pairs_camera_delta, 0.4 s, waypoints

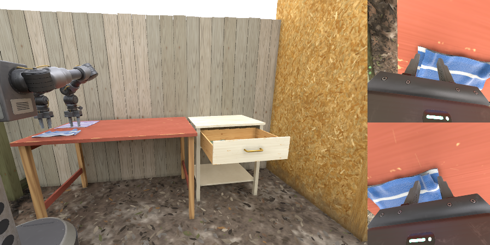R -885 23 1251, 2 98 21, 99 -5 12, 44. L -1097 34 1223, 2 98 21, 99 -5 13, 44. Base. Camera 1128, -2 -98 -21

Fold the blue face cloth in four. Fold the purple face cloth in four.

R: position x=-40 y=-40 z=+117 rotation rx=+5.4 ry=-0.8 rz=+0.7 grip=-4 | L: position x=-34 y=-41 z=+120 rotation rx=+4.9 ry=+0.0 rz=+1.0 grip=-4
